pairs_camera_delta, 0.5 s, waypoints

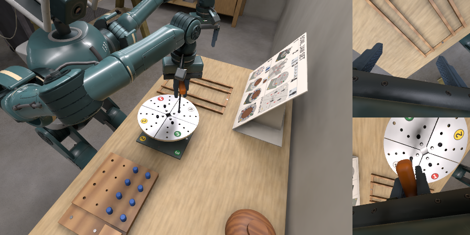R 13 -79 635, -4 66 75, -99 7 -11, 17. L 102 -315 843, -4 66 75, -99 8 -13, 106. Base. Camera 617, 5 -67 -75

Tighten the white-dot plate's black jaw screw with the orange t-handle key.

R: position x=+1 y=+0 z=+1 rotation rx=+2.5 ry=-41.5 rz=-46.6 grip=-17 | L: position x=+0 y=+0 z=+0 | base forward=+0 left=+0 turn_left=+0.0
